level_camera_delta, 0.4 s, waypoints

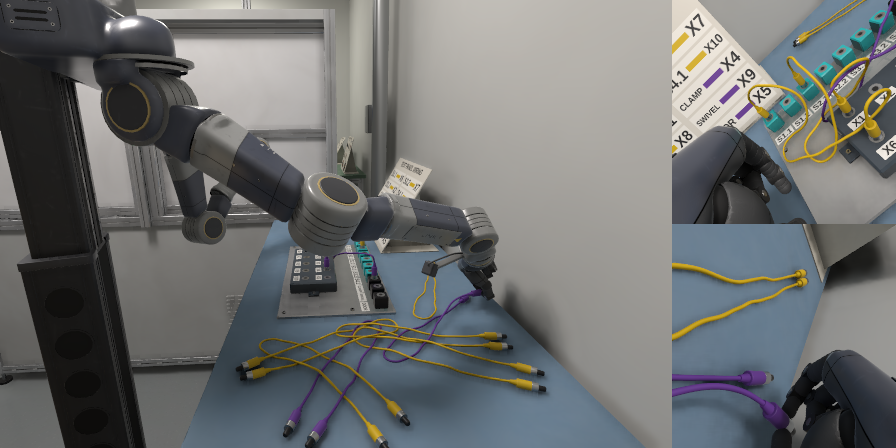R 330 376 758, 50 87 3, -5 0 100, 3, tips 18 34 106, 19 59 108, 7 44 63, -10 42 57, -22 41 51. L -137 287 1157, 0 100 0, -100 0 6, 13, tips 15 -27 125, 15 -66 125, 6 -44 75, -10 -40 66, -22 -39 59. Base. Camera 405, 0 26 96, 100 1 0

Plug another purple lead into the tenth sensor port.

R500496500500500501497t500502499i501496498m500500501r499501500l501499500 L500500500499500500499t500500500i500500500m500500500r500500501l500500500 B500500500
